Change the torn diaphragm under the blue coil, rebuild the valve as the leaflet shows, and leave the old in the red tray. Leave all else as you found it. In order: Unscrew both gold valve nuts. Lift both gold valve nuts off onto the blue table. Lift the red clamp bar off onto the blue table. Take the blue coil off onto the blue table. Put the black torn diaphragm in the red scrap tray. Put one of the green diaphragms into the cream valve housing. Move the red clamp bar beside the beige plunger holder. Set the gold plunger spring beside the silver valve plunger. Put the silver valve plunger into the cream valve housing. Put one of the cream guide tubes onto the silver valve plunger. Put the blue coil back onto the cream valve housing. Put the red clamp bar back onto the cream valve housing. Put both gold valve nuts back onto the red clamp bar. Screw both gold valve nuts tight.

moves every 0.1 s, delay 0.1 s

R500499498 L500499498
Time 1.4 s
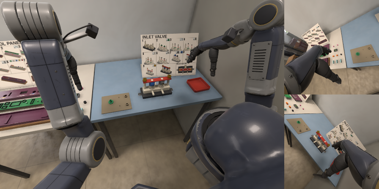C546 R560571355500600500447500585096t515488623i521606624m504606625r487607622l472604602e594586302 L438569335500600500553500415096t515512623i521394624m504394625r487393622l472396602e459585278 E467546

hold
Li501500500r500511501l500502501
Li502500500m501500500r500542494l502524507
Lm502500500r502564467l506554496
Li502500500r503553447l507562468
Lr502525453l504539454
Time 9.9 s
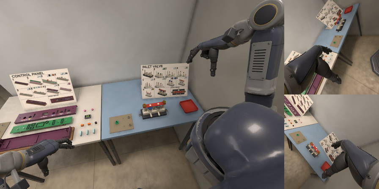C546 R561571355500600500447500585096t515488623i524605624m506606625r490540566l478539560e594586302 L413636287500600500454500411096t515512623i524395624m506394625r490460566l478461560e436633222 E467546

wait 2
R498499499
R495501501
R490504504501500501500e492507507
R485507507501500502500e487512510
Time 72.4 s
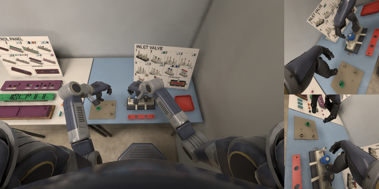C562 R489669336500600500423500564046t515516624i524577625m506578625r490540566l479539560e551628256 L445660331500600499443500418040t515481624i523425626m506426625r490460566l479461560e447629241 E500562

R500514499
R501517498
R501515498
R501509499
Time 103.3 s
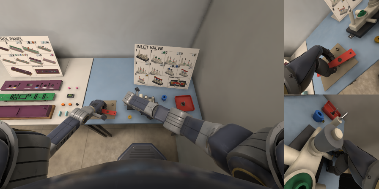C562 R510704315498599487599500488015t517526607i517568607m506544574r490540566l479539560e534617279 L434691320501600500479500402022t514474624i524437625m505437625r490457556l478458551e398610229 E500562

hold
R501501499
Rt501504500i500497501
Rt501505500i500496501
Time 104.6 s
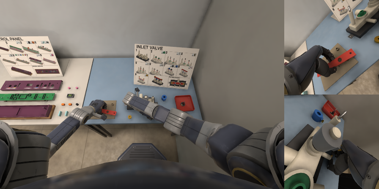C562 R510704315499599487599500488005t517532607i518560608m506544574r490540566l479539560e534618279 L434692320501600500479500402022t514474624i524437625m505437625r490457556l478458551e397610229 E500562

R501492499m500500497r500500497l501500497e505500503
R501490499m500500497r500501498
R501489499r500501498l501501498
R502489499m500500498r500501498 L501499499
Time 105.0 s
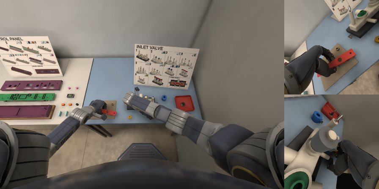C562 R510700315498599487599500488004t517533606i518560608m506544569r490541562l479539556e537618278 L434692320501600500479500402022t514474624i524437625m505437625r490457556l478458551e398610229 E500562

R502493499t500502500l500501499
hold
hold
R510499500501499500500
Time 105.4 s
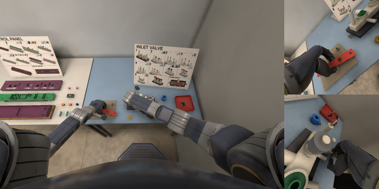C562 R510698315498599487599500488004t517533606i518560608m506544568r490541561l479540555e538619278 L434692320501600500479500402022t514474624i524437625m505437625r490457556l478458551e398610229 E500562

R522499500503498500500
R535499499505498500500
R542499499507497499500
R542500500507497499500
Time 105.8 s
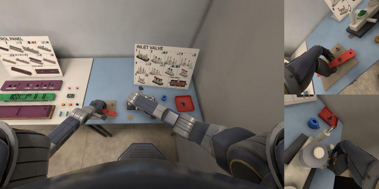C562 R521698315499600492600500491002t517534606i518558607m506544568r490541561l479540555e550624269 L434692320501600499479500402022t514474624i524437625m505437625r490457556l478458551e398610229 E500562

R536503501507497500500t500501499i500498499
R524509504t500502501i500498501m500500506r500499505l500499504
R511514505502499499500t500503501i500496501
R504513504t500504501
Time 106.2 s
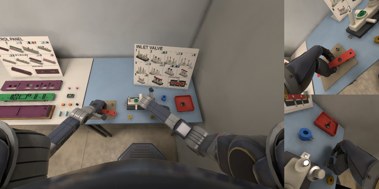C562 R534701317499600499600501494000t518536606i519557608m506543571r490540563l479539557e554626262 L433692320501600500479500402022t514474624i524437625m505437625r490457556l478458551e397610230 E500562

R501510501t500495500i499506500
Rt500489501i499513500
R501503498t500485502
Rt500485504i499507500
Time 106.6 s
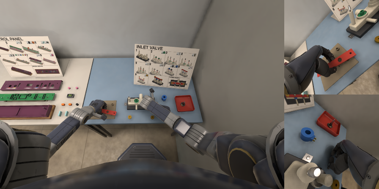C562 R534703318500600500600500495004t517535604i518563608m506544574r490540566l479539559e554626263 L434692320501600500479500402022t514474624i524437625m505437625r490457556l478458551e398610229 E500562

R500504498500500500500t500487502
R499505498t500488502
R499503497
R500495498t499499500
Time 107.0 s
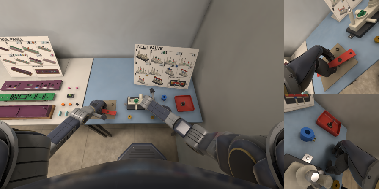C562 R534704318499600500600501494020t518520607i517567607m506544574r490540566l479539559e554626263 L434692320501600499479500402022t514474624i524437625m505437625r490457556l478458551e397610229 E500562

R501489498i500499500
R501486499t499504499i500498499m500500497r500500498l500500498
R501487499500497500500r500500497
R501493499500478500500t500505500i500501500m500500501r500500501l500500501
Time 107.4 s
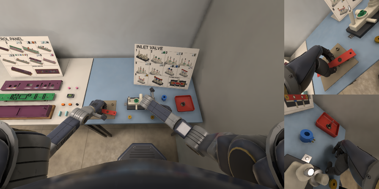C562 R534699317500600500600500496017t517522606i517566607m506544572r490540564l479539558e555627261 L434692320501600500479500402022t514474624i524437625m505437625r490457556l478458551e397610229 E500562

R502498499500459500500t500501500i500499500m500500502r500500501l500500501
R500500498500450501500t500501500m500500499r499500500l500500499
R498499499501448501500i500499500m500500501r500500501l500500501
R498498499502450500500t500502500i500499500m500500499r500500499l501500499
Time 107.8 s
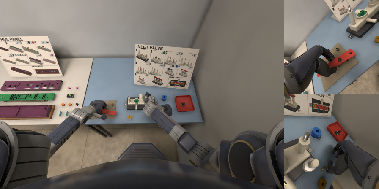C562 R534699317498600498585502553015t517524606i517566607m506544572r490540565l478539558e551629234 L434692320501600499479500402022t514474624i524437625m505437625r490457556l478458551e397610229 E500562

R500499499502453499500t501502500i500502500m500500502r500500501l501500502
R502500499501456499500r500500501
R503500499501459500500l500500501e507495481
R503500500502464501500t500504500i500497500e520498491
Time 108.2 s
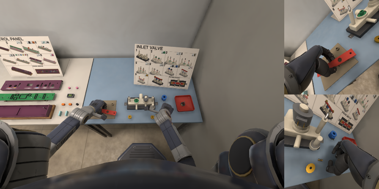C562 R534699317500600498532502595014t517526606i517567607m506544574r490540566l479539560e546625219 L434692321501600499479500402022t514474624i524437625m505437625r490457556l478458551e398610230 E500562

R502499501502478504500t500502500i500498500m500500499r500500499l500500499
R503500500502493507500t500503500i500498500m500500501r499500500l501500500
R502501499501499512500t500501500i500499500m500500499r500500499l500500499
R501502498501500515500i500498500m500500498r500501498l500500498
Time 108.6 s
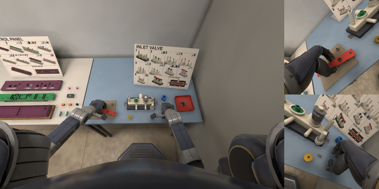C562 R534699318492600500505501600010t517529606i518565607m506543574r490540566l479539559e550625217 L433692320501600499479500402022t514474624i524437625m505437625r490457556l478458551e397610229 E500562

R502502500501501517500t500499500i500499500m500501500r500500501l500500501
R503502500501501517500t500501499i500498499m500500499r500500499l500500499
R502502500501501517500t500501500i500500501m500500502r500500502l500500501
R502502500501501516500
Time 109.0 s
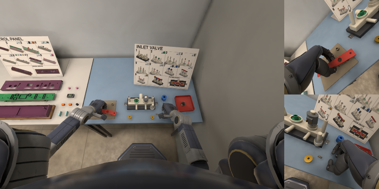C562 R534700318468595502506500600009t517530606i518564607m506544573r490540565l479539559e552625218 L434692320501600499479500402022t514474624i524437625m505437625r490457556l478458551e397610230 E500562

R501501500501500513500t500500501i500500501r500500501
R500500499501500510500
R500500499 Lt503476492m500514493
hold
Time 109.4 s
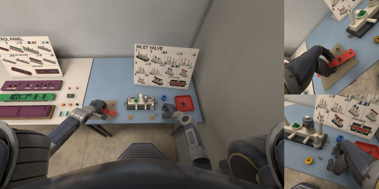C562 R534700318452588503507500600009t517530607i518564608m506543574r490540566l478539559e552626219 L434692320501600499479500402022t514474624i524437625m505437625r490457556l478458551e397610229 E500562

hold
R492500496500503501500
R484500494500505501500
R480501492500506500500
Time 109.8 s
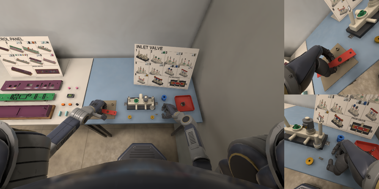C562 R531700317451587504510500600009t517530607i518564608m506543574r490540566l478539559e553625218 L434692320501600499479500402022t515474624i524437625m506437625r490457556l478458551e397610229 E500562

R480501493500507500500
R486504495
R494507497501502500500
R499508499
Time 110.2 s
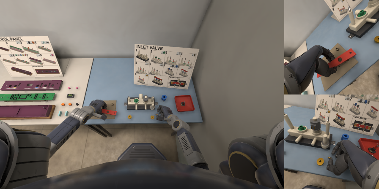C562 R524702316452587508517500599009t517530607i518564608m506543574r490540566l478539559e553624216 L434692321501600500479500402022t515474624i524437625m506437625r490457556l478458551e398610230 E500562

R501507499
R501505499
hold
hold
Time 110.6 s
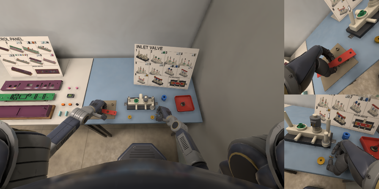C562 R524704316452587509517499598008t518530606i518564608m506543574r490540566l478539559e553625217 L434692321501600500479500402022t515474624i524437625m506437625r490457556l478458551e397610230 E500562

Rt499504500i500496500
Rt499505500i500495500
Rt500505500
Ri501495500 Lt501475492m499513494
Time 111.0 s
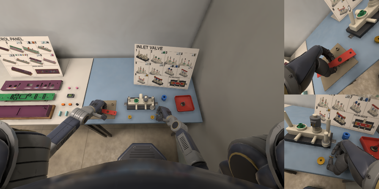C562 R524704316452587509517499598003t518533606i518560608m506543574r490540566l478539559e553625217 L434692321501600500479500402022t515474624i524437625m506437625r490457556l478458551e397610230 E500562

Ri501495500
hold
Rt499502500i500495500
Rt499500500i499500500
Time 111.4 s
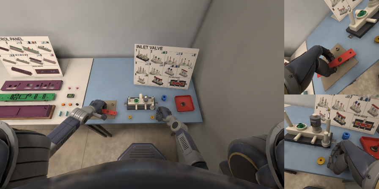C562 R524704316452587509518499598000t518536606i519555608m506544574r490540566l478539559e553625217 L434692321501600500479500402022t515474624i524437625m505437625r490457556l478458551e397610230 E500562

R500501498i500499499m500500499r500500499
R500498498m500500497r500500497l501500498
R501495498t500501499i501498499
R501491499i500498500m500500497r500500497l501500497
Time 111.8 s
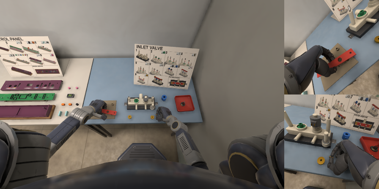C562 R524703316452587509517500598000t518535606i519555607m506544573r490540564l479539558e553624216 L434692320501600499479500402022t515474624i524437625m505437625r490457556l478458551e397610230 E500562

R501488499m500500497r500501498
R500486499m500500497r500501498l500501498
R500486499t500502500i500498499
R500492499
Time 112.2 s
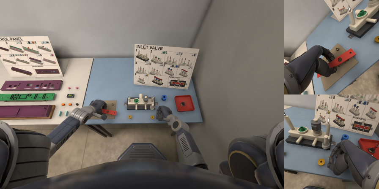C562 R524698316452587509517500598000t518536605i519554608m507544569r490541562l479540556e552624214 L434692321501600500479500402022t515474624i524437625m505437625r490457556l478458551e397610230 E500562

R501497499r500500499
Lt500475492
hold
R501499499
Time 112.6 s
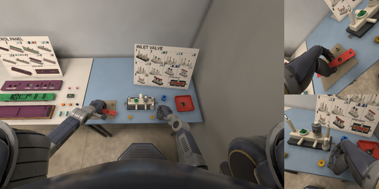C562 R524697315452587509517500598000t518536606i519554608m507544568r490541561l479540555e552623213 L434692320501600499479500402022t514474624i524437625m505437625r490457556l478458551e397610230 E500562

R503496499500499497500
R505491500500498492500
R509487500499497487500
R512485500499497484500
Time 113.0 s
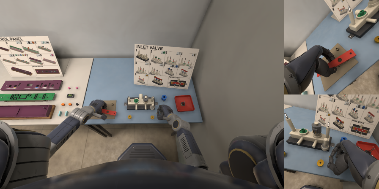C562 R526695316459591507515499599000t518536606i519554608m507544568r490541561l479540555e549623212 L434692320501600499479500402022t514474624i524437625m505437625r490457556l478458551e397610230 E500562

R514485501499497483500
R514487503499497483500
R515489505499496482500
R516491507499496482500
